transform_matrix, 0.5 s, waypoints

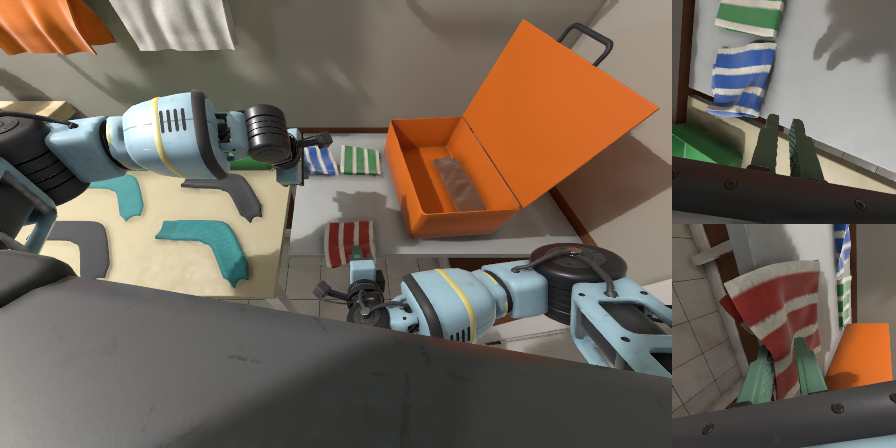R 419 -1 797, 85 18 -50, 49 12 87, 23. L 589 161 886, 50 -7 -86, -86 -15 -48, 13. Base. Head 9 57. Camera 182 11 1300, 53 9 -84, 16 -99 0
right matrix: -0.212 0.486 0.848 0.419 0.977 0.118 0.176 -0.001 -0.015 0.866 -0.500 0.797; gripper: 0.023
left matrix: 0.098 -0.861 0.499 0.589 -0.986 -0.153 -0.071 0.161 0.137 -0.485 -0.864 0.886; gripper: 0.013
base: 0.000 0.000 0.000
head: 0.160 0.999

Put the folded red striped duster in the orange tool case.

right matrix: -0.212 0.411 0.887 0.414 0.977 0.097 0.188 -0.001 -0.009 0.907 -0.422 0.795; gripper: 0.026
left matrix: 0.098 -0.861 0.500 0.589 -0.985 -0.154 -0.072 0.161 0.139 -0.485 -0.863 0.886
head: 0.160 0.998
